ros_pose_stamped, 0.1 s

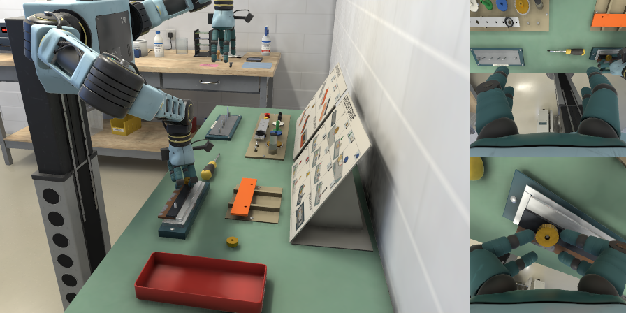R 324 -120 42, 0 0 -100, 50 -87 0, 31, tips 19 -24 109, 19 24 109, -19 23 109, -19 -23 109. L 381 200 355, 0 0 -100, 0 -100 0, 112, tips 19 66 131, 19 -66 131, -19 -66 131, -19 66 131. Base. Camera 638 -1050 577, -16 90 -41, 98 18 0
right_pose: {position: {x: 0.3245, y: -0.1196, z: 0.0419}, orientation: {x: 0.966, y: 0.260, z: 0.000, w: 0.001}}
right_gripper: {position: 0.0312}
right_thumb: {thumb_x: 0.0186, thumb_y: -0.0239, thumb_z: 0.1091}
right_index: {index_x: 0.0186, index_y: 0.0235, index_z: 0.1090}
right_middle: {middle_x: -0.0186, middle_y: 0.0230, middle_z: 0.1089}
right_ring: {ring_x: -0.0186, ring_y: -0.0230, ring_z: 0.1089}
left_pose: {position: {x: 0.3812, y: 0.1995, z: 0.3547}, orientation: {x: 1.000, y: 0.000, z: -0.001, w: 0.000}}
left_gripper: {position: 0.1117}
left_thumb: {thumb_x: 0.0186, thumb_y: 0.0661, thumb_z: 0.1310}
left_index: {index_x: 0.0186, index_y: -0.0661, index_z: 0.1311}
left_middle: {middle_x: -0.0186, middle_y: -0.0661, middle_z: 0.1311}
left_ring: {ring_x: -0.0186, ring_y: 0.0661, ring_z: 0.1310}
base: {forward: 0.0000, left: 0.0000, turn_left: 0.000}

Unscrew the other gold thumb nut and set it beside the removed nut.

right_pose: {position: {x: 0.3225, y: -0.1077, z: 0.0419}, orientation: {x: 0.998, y: -0.066, z: 0.000, w: 0.001}}
right_thumb: {thumb_x: 0.0186, thumb_y: -0.0232, thumb_z: 0.1091}
right_index: {index_x: 0.0186, index_y: 0.0239, index_z: 0.1089}
right_middle: {middle_x: -0.0186, middle_y: 0.0233, middle_z: 0.1091}
right_ring: {ring_x: -0.0186, ring_y: -0.0232, ring_z: 0.1090}
left_pose: {position: {x: 0.3811, y: 0.1996, z: 0.3547}, orientation: {x: 1.000, y: 0.000, z: -0.001, w: 0.000}}
base: {forward: 0.0001, left: 0.0000, turn_left: 0.000}
